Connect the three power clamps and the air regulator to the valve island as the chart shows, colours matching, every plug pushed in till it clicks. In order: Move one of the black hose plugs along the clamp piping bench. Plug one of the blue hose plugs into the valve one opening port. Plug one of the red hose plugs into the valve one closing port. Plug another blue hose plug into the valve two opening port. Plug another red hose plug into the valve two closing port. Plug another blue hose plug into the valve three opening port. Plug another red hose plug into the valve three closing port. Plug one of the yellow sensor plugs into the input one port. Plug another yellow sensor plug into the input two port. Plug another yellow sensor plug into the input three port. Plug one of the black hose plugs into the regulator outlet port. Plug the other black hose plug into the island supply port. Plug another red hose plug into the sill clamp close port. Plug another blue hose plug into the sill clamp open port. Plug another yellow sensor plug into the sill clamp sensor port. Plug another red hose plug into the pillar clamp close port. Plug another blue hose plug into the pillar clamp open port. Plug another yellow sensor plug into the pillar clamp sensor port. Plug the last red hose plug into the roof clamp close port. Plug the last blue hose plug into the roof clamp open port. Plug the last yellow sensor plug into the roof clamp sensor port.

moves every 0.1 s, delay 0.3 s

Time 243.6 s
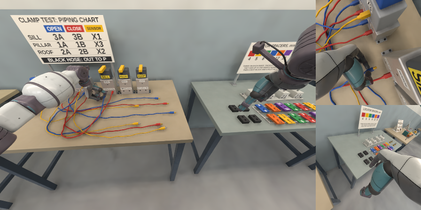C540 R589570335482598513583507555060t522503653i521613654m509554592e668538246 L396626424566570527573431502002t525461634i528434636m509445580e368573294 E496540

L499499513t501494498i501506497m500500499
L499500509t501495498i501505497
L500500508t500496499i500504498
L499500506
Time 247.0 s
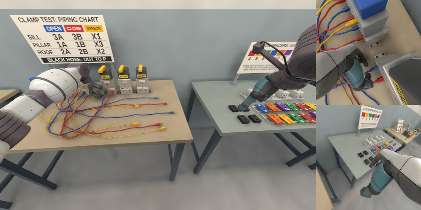C540 R589570335482598513583508556060t522503653i521613654m509554592e668538246 L394625428565571525574432500016t522469634i526419635m509446586e375571300 E496540

L516486476507516505500t500497500
L523490484507518506500
L526492490507518507500m500500501e492496491
L527495493507517507500
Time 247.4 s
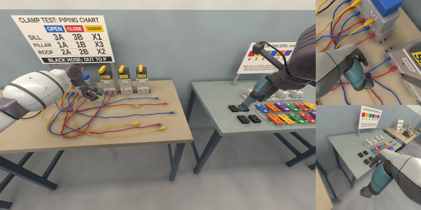C540 R589570335482598513583507556060t522503653i521613654m509554592e668538246 L394618413565573522576437485015t524467633i526418635m509446592e359572285 E496540

L526496495508517507500
L526497495508517506500
L525498496508517506500
L525498497508517507500
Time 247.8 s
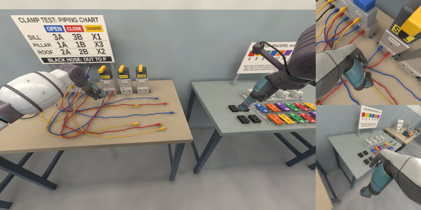C540 R589570335482598513583507555060t522503653i521613654m509554592e668538246 L405616408561578514576449460013t524465634i526418635m509446593e355571280 E496540

L526499497508517507500
L526499497508517506500e499499499
L525500496508516506500
L525500497509516507500
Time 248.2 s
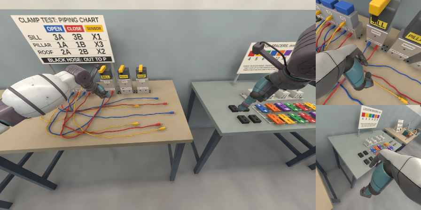C540 R589570335482598513583507555060t522503653i521613654m509554592e668538246 L415615406555583509568462437013t524465634i526418635m509446593e354572279 E496540

L526502497508517507500
L527503498508517506500
L528504498508517506500
L529507498508516507500
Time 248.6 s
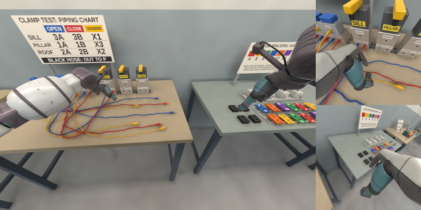C540 R589570335482598513583507555060t522503653i521613654m509554592e668538246 L425615405548588507553477419013t524465634i526418635m509446593e354572279 E496540

L529508499508516507500e505503505
L531512500508517506500e506504506
L531513501508516506500e508506507
L527515501506511504500
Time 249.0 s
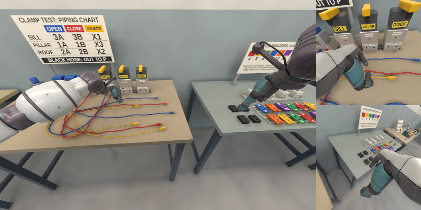C540 R589570335482598513583507555060t522503653i521613654m509554592e668538246 L437617404540592506534492406013t524465634i526418635m509446593e356574281 E496540

L520511502504506502500
L511508501
L505502501
L500500500500500500500
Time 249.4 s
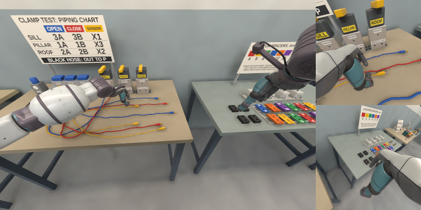C540 R589570335482598513583507555060t522503653i521613654m509554592e668538246 L448623405534594508515503401013t524465634i526418635m509446593e359576284 E496540

hold
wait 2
L508503500500502500500
L516506499500504500500
L520513498500506500500
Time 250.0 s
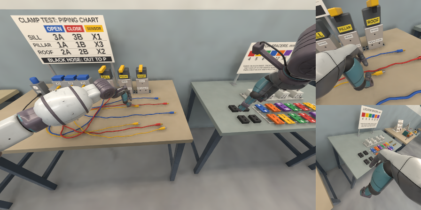C540 R589570335482598513583507555060t522503653i521613654m509554592e668538246 L450624405534594508514504401013t524465634i526418635m509446593e361578285 E496540

L517518498500507500500
L511519498e505505503
L504515499500502500500
L501508500
